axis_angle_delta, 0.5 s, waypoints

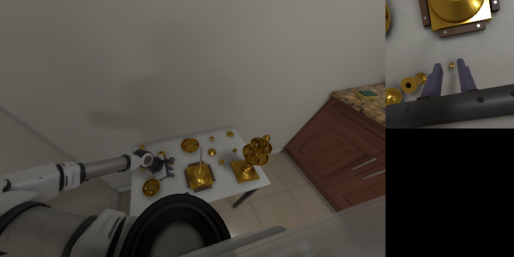R 556 21 66, 2 -43 -90, -100 -4 0, 27. Base. Head -14 48. Camera 246 -19 741, 65 -16 -74, -25 -97 0

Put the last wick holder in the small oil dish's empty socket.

position: 0.1 -0.5 -4.2
base: 0.0 0.0 0.0
